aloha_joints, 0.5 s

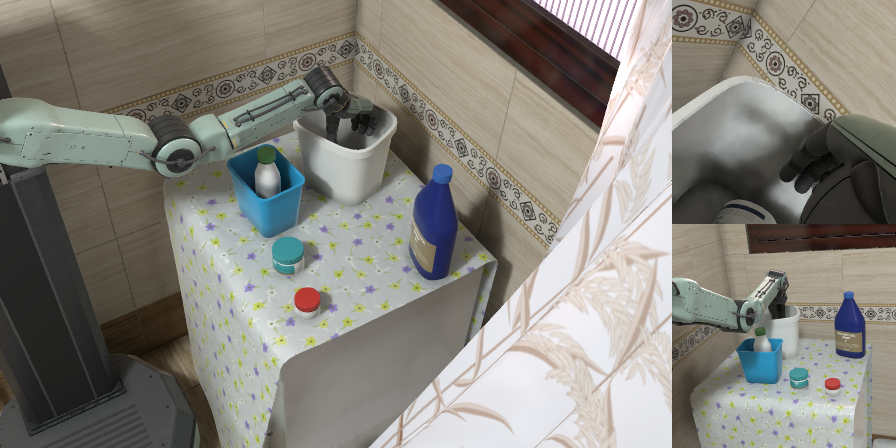R joints -89 54 47 16 -67 -26, 31 798 151, 0 0 -100, -39 92 0, 84, tips 19 5 149, 27 108 150, 5 108 150, -16 108 145. Torso joints 701. Camera 1238 19 1374, -58 36 -73, 51 86 2
[-1.547, 0.939, 0.816, 0.274, -1.169, -0.459, 0.73, 0.019, 0.005, 0.149, 0.027, 0.108, 0.150, 0.005, 0.108, 0.150, -0.016, 0.108, 0.145, 0.701]

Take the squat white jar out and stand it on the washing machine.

[-1.546, 0.938, 0.842, 0.270, -1.193, -0.452, 0.73, 0.020, 0.005, 0.149, 0.027, 0.108, 0.150, 0.005, 0.108, 0.150, -0.016, 0.109, 0.145, 0.655]
